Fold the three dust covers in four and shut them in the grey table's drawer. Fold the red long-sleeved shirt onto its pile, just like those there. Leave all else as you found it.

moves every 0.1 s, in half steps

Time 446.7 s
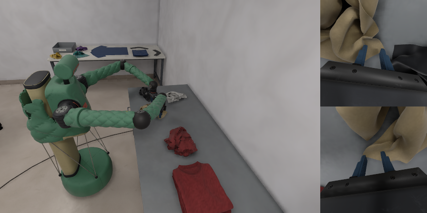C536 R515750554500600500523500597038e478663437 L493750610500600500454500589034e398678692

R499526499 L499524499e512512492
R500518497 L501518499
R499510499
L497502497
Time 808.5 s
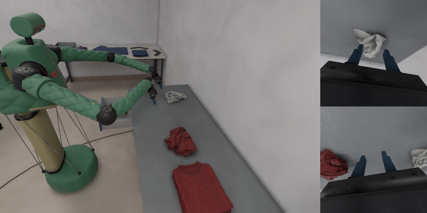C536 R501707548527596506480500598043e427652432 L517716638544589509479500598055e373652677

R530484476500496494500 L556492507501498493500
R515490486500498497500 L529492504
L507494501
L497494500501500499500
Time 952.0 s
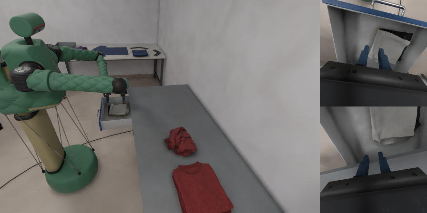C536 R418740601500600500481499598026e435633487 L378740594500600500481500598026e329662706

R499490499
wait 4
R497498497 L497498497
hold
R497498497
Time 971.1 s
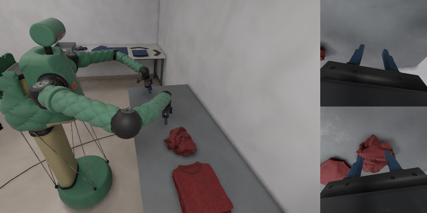C536 R523700479510599503508497600059e471606366 L489700584529596507507491599050e385643671

hold
hold
hold
hold
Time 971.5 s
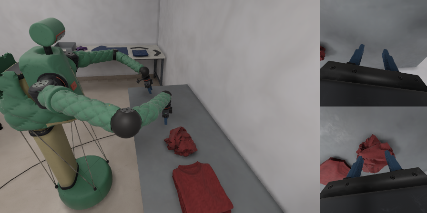C536 R523700479510600502508497600059e471607366 L489700584529596506507491599050e385643671

hold
hold
R501500499500492500500
R505504497499484501503
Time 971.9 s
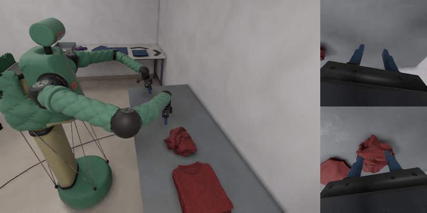C536 R523700479510599503506497600059e471607366 L489700584529596506507491599050e385643671

R511510497499474501500
R515512498499468501505
R517512496499464501500
R517512496497462500500e511510518
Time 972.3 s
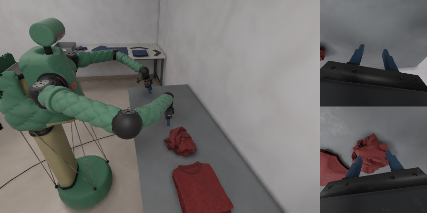C536 R526703479508600503485498599064e472609367 L489700584529596506507491599050e385643671

R515512495497462500500e513510522
R514512496496462502503e514514523
R515512495497462503500e514518523
R517512496499464501500e513514522
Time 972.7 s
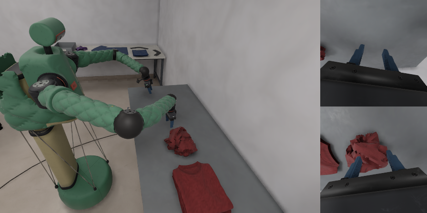C536 R530706478505600503459500591067e473610369 L489700584529596506507491599050e385643671

R518512495499464501500
R517512493499462501503
R517512493497462500500
R517512493497462500500
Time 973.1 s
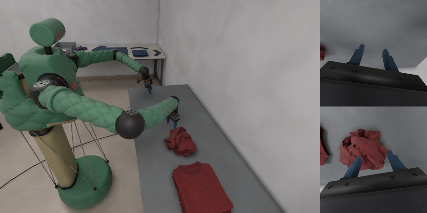C536 R534709477503600503436500577070e474612370 L489700584529596506507491599050e385643671

R517512496496462502500
R517512496497464503503e516514530
R515512498499462501500
R515514495499462501500
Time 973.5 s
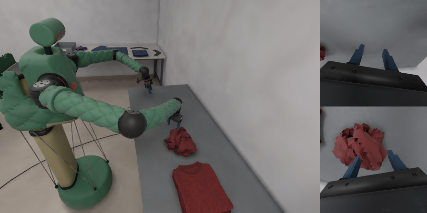C536 R538712477501600501418500558073e475614373 L489700584529596506507491599050e385643671

R514522494497464500500
R514532494497468500500
R510548495499480501500e516530533
R507562498
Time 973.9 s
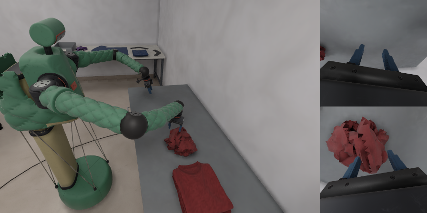C536 R541719476500600500408500538073e477618376 L489700584529596506507491599050e385644671

R504572498
R503576497
R503566497
R499550499e510532528
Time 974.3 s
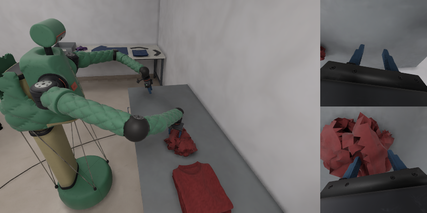C536 R542735475499600500408499538073e478626379 L489700585529596506507491599050e385644672

R500524500e508518524
hold
hold
R497496497500500500476
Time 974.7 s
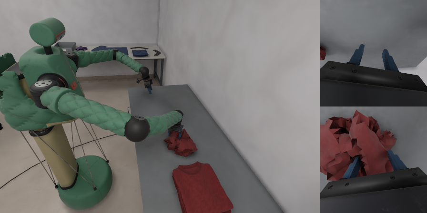C536 R542738476500600500408500538073e478627380 L489700584529596506507491599050e385643671

hold
hold
R499498499
R499498499500500500490
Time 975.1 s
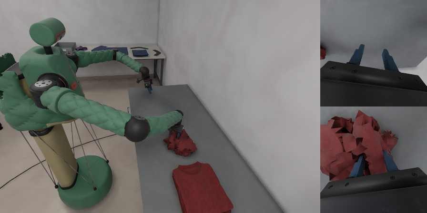C536 R542738475500600500408500538049e478627380 L489700584529596506507491599050e385643671

R499498499500500500490
R499498499500500500490
R497496500500500500490
R497496500501500499495
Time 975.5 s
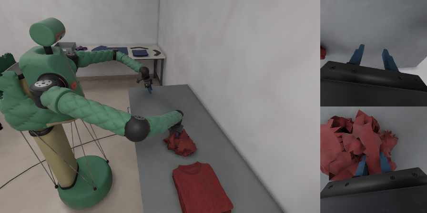C536 R542738476500600500408500538030e478627380 L489700584529596506507491599050e385643671

hold
R498498496500500500500
hold
R499498499500500500490
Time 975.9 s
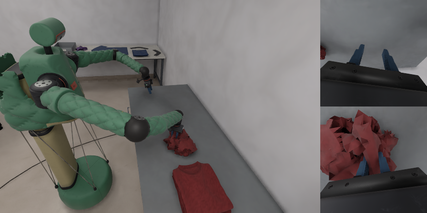C536 R542738475500600500408500538025e478627380 L489700584529596506507491599050e385643671

R497498500500500500490
R497498500500500500492
R499498499500500500492
R497498497500500500495
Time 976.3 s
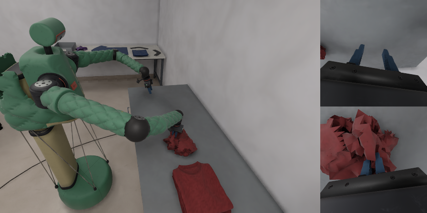C536 R542738476500600500408500538010e478627380 L489700584529596506507491599050e385643671

R497498497500500500495
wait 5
R499498499
hold
hold
R499498499
hold
hold
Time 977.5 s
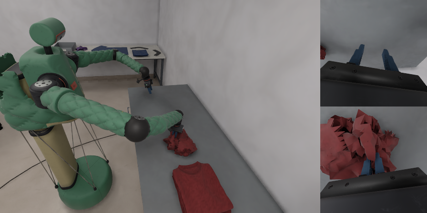C536 R542738476500600500408500538008e478627380 L489700584529596506507491599050e385643671

R499478501 L499496501495496503500
R499454501 L496496504488492508500
R499424504e503472505 L495494512481488512500
R498408509e503464505 L495492514478484515500e503504497
